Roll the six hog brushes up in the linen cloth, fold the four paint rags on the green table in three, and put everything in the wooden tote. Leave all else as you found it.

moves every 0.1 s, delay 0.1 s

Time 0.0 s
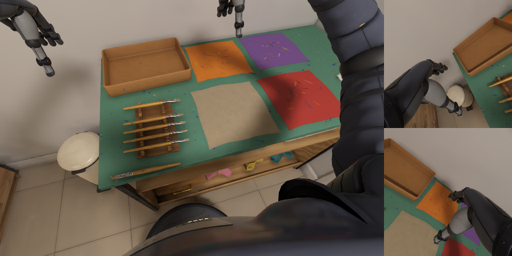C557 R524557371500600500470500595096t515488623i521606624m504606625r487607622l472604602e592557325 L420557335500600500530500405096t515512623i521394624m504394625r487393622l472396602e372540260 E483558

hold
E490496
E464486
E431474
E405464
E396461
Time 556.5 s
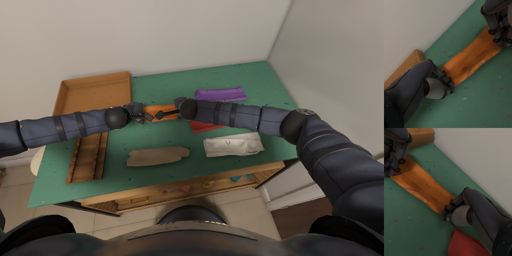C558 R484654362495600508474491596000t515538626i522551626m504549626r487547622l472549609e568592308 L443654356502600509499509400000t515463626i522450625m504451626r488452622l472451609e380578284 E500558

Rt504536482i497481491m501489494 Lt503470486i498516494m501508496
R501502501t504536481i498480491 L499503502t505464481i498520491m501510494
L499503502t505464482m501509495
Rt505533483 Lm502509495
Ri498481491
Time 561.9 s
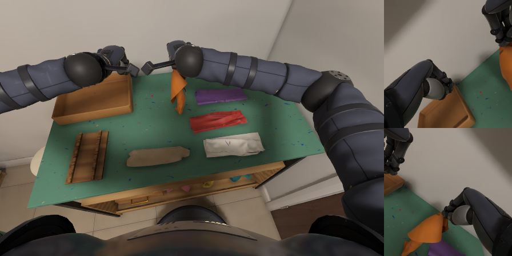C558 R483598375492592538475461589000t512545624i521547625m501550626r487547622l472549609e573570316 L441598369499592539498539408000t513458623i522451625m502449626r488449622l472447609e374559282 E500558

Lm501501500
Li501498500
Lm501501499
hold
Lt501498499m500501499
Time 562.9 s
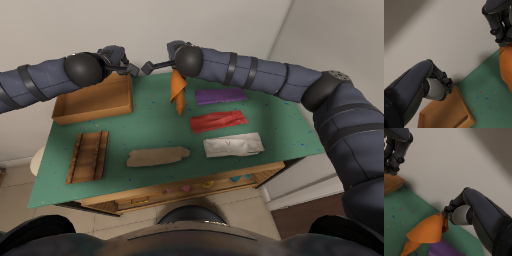C558 R483598375492592538475461589000t512545624i521547625m501550626r487547622l472549609e573570316 L441598369499592539498539408000t513458623i522451625m503450625r488449622l472447609e374559282 E500558

hold
Lm501502500
hold
hold
Lm500501499
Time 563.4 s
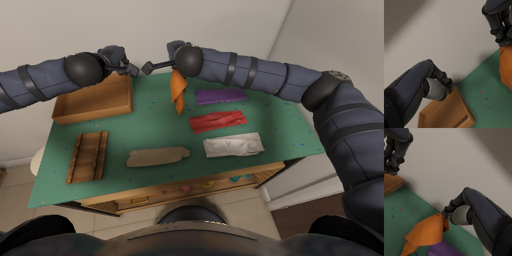C558 R483598375492592538475461589000t512545624i521547625m501550626r487547622l472549609e573570316 L441598369499592539498539408000t513458623i522451625m504450626r488449622l472447609e374559282 E500558

Li501497501
hold
hold
hold
hold
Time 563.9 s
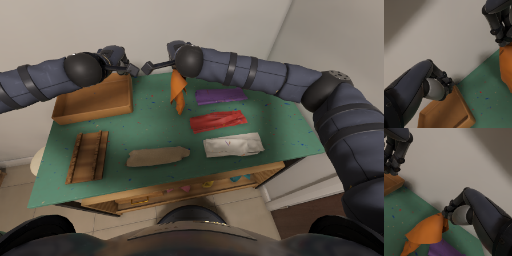C558 R483598375492592538475461589000t512545624i521547625m501550626r487547622l472549609e573570316 L441598369499592539498539408000t513458622i523450626m504450625r488449622l472447609e374559282 E500558

Li500499500
hold
hold
hold
hold
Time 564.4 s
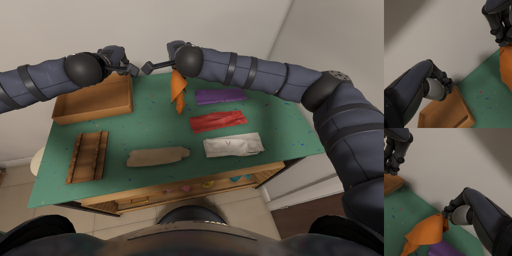C558 R483598375492592538475461589000t512545624i521547625m501550626r487547622l472549609e573570316 L441598369499592539498539408000t513458623i522451625m504450625r488449622l472447609e374559282 E500558

hold
hold
hold
hold
hold
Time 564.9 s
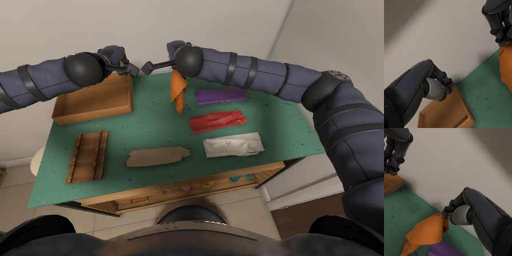C558 R483598375492592538475461589000t512545624i521547625m501550626r487547622l472549609e573570316 L441598369499592539498539408000t513458623i522451625m504450625r488449622l472447609e374559282 E500558

hold
hold
hold
R500497499500499500500 L501501499500500498500t500499500i501497501r500499500
R501493500500498500500 L501503499499500495500t500509501i501487503m500493501r499490501l498491502
R501490500500496500500 L501504499499500492500t500525502i501473503m499481502r499476501l499479502
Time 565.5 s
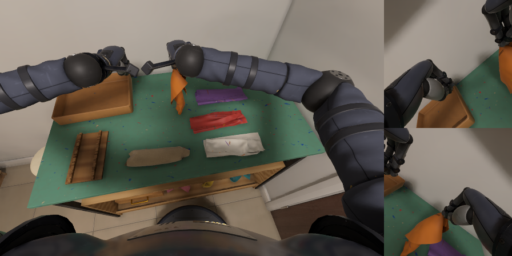C558 R483597375491592538474461588000t512545624i521547625m501550626r487547622l472549609e573569316 L441598369501592539499539408000t513458623i523451625m504450625r488449622l472447609e373559282 E500558

R500490499500495500500 L502505498498500490500t500531501i500467501m500472501r500472501l500474501
R500489500500495500500 L502506498498500489500t500527500i500472499r501480499l501480499
R501489500500494500500 L502505499499500489500t501515499i499484498m501488499r501490499l501487499
R501489500500493500500 L502506498498501489500i499493498m500491499r500493499l501491498
R501490500500493500500 L502506498498501489500t501501500m500494499
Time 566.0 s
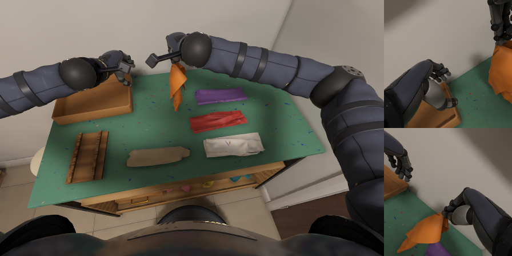C558 R483591375488592537465461585000t512545624i521547625m501550626r487547622l472549609e576566316 L443601368519591536506535407058t513492624i523415627m504422626r488420622l471417610e372561278 E500558

R501491500500492500500 L502506498498500489500
R500491500500491500500 L502506499498500489500i499500499
R501491501500491500500 L502507499498500489500i499501499
R501492501500491501500 L502506498498500489500
R501492500500490501500e510491498 L502506498498500489500t501499501
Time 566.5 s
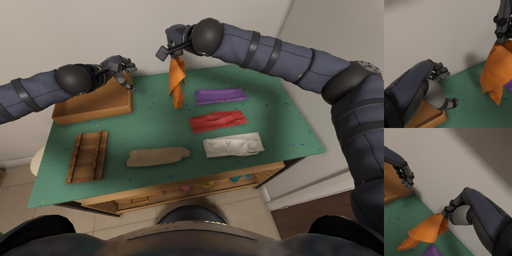C558 R483586375482592535452461578000t512545624i521547625m501550627r487547622l472549609e580563315 L445605367538587532512529405061t514492624i521415626m504416625r487415622l472413609e370563275 E500558

R501492500500489500500t507531484 L502506499498500490500
R501493500500489500500 L502506498498500490500
R500495500500489500500 L502506498499500491500
R501495501500489500500 L501506499499500491500
R501495500499489500500 L501505499498500491500
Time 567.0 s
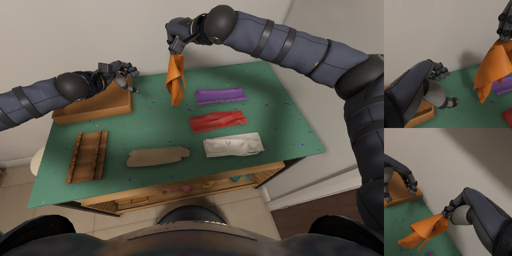C558 R483583375475592530437461567000t512546624i521547625m501550627r487547622l472549609e585559314 L447608366554579529517524404060t515491625i521416625m504416625r487415622l472413609e369565272 E500558

R501496500500489500500 L502504499498500493500
R501496500500490500500 L502504499499500494500
R501497501500491500500 L502504499499500494500
R500498501500492501500 L501503499499500495500
R500498500500494501500 L500502499499500496500
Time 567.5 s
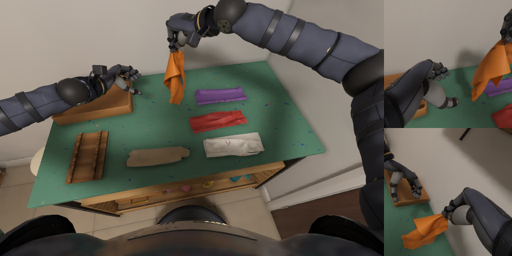C558 R483581375470592525425461553000t512546624i521547625m501550627r487547622l472549609e586556314 L448610366564572527520518404060t515491625i521416625m504416625r487415622l472413609e369567270 E500558

R501499500500495500500 L500501499500500497500
R501499500
hold
L501500500
hold
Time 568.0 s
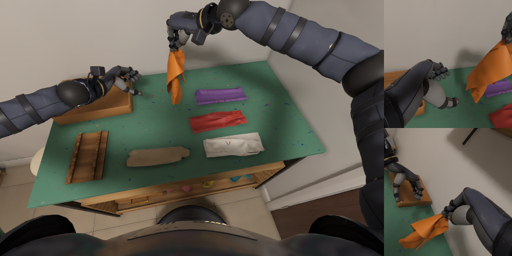C558 R483580375468592523422461549000t512546624i521547625m501551627r487547622l472549609e587556313 L448610365566570527521518404060t515491625i521416625m504416625r487415622l472413609e369568270 E500558

hold
L500500500
hold
hold
hold
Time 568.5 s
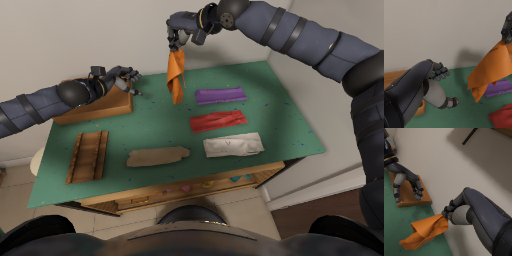C558 R483580375468592523422461549000t512546624i521547625m501551627r487547622l472549609e587556313 L448610365566570527521518404060t515491625i521416625m504416625r487415622l472413609e369568270 E500558

hold
hold
hold
hold
hold
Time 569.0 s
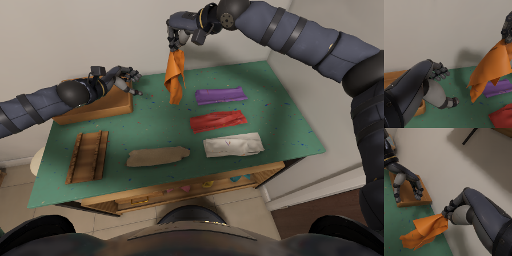C558 R483580375468592523422461549000t512546624i521547625m501551627r487547622l472549609e587556313 L448610365566570527521518404060t515491625i521416625m504416625r487415622l472413609e369568270 E500558

hold
hold
hold
hold
hold
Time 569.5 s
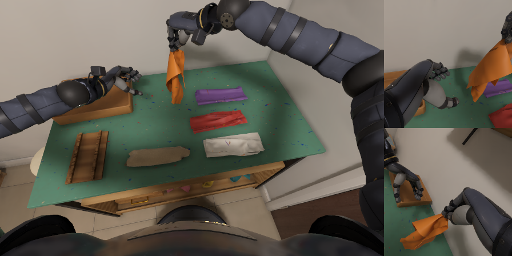C558 R483580375468592523422461549000t512546624i521547625m501551627r487547622l472549609e587556313 L448610365566570527520518404060t515491625i521416625m504416625r487415622l472413609e369568270 E500558

hold
hold
hold
hold
hold
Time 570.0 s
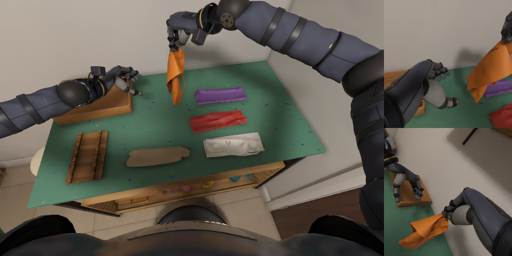C558 R483580375468592523422461549000t512546624i521547625m501551627r487547622l472549609e587556313 L448610365566570527521518404060t515491625i521416625m504416625r487415622l472413609e369568270 E500558

hold
hold
hold
hold
hold
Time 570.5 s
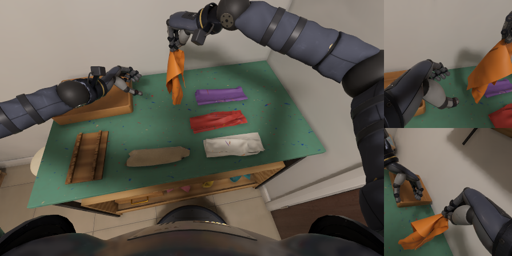C558 R483580375468592523422461549000t512546624i521547625m501551627r487547622l472549609e587556313 L448610365566570527521518404060t515491625i521416625m504416625r487415622l472413609e369568270 E500558

hold
hold
hold
hold
hold
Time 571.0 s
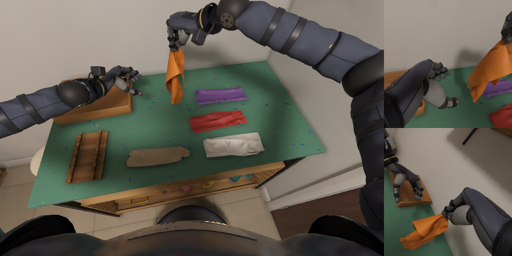C558 R483580375468592523422461549000t512546624i521547625m501551627r487547622l472549609e587556313 L448610365566570527521518404060t515491625i521416625m504416625r487415622l472413609e369568270 E500558

hold
hold
hold
hold
hold
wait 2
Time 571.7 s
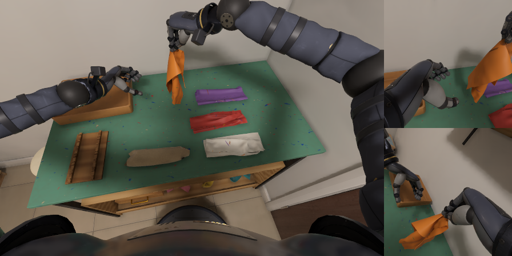C558 R483580375468592523422461549000t512546624i521547625m501550627r487547622l472549609e587556313 L448610365566570527521518404060t515491625i521416625m504416625r487415622l472413609e369568270 E500558

hold
hold
hold
hold
hold
hold
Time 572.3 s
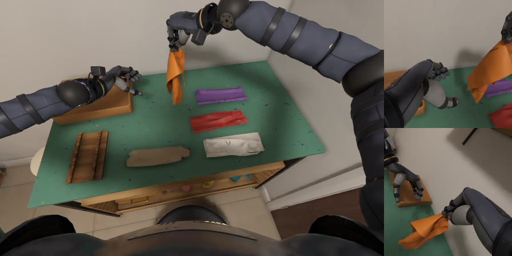C558 R483580375468592523422461549000t512546624i521547625m501550627r487547622l472549609e587556313 L448610365566570527521518404060t515491625i521416625m504416625r487415622l472413609e369568270 E500558

hold
hold
hold
hold
hold
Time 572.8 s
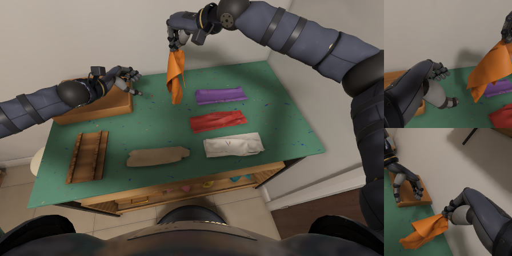C558 R483580375468592523422461549000t512546624i521547625m501550627r487547622l472549609e587556313 L448610365566570527521518404060t515491625i521416625m504416625r487415622l472413609e369568270 E500558

hold
hold
hold
hold
hold
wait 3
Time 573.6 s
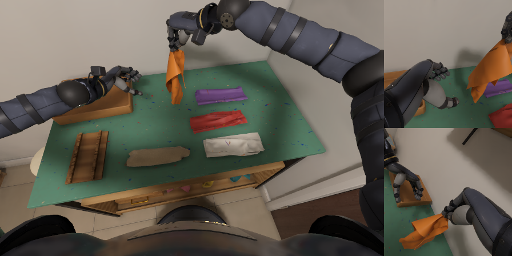C558 R483580375468592523422461549000t512546624i521547625m501551627r487547622l472549609e587556313 L448610365566570527521518404060t515491625i521416625m504416625r487415622l472413609e369568270 E500558

hold
hold
hold
hold
hold
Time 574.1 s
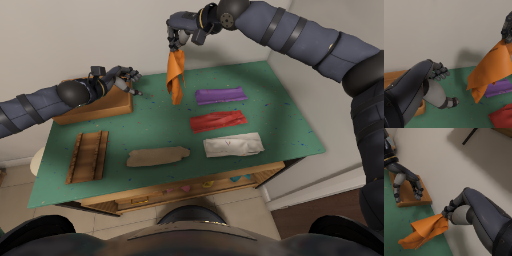C558 R483580375468592523422461549000t512546624i521547625m501551627r487547622l472549609e587556313 L448610365566570527521518404060t515491625i521416625m504416625r487415622l472413609e369568270 E500558

hold
hold
hold
hold
hold
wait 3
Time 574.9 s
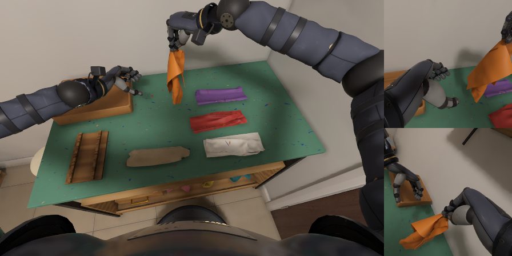C558 R483580375468592523422461549000t512546624i521547625m501551627r487547622l472549609e587556313 L448610365566570527521518404060t515491625i521416625m504416625r487415622l472413609e369568270 E500558

hold
hold
hold
hold
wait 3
L501506503500500497500t500493500i500505500m500505500r500505500l500506500
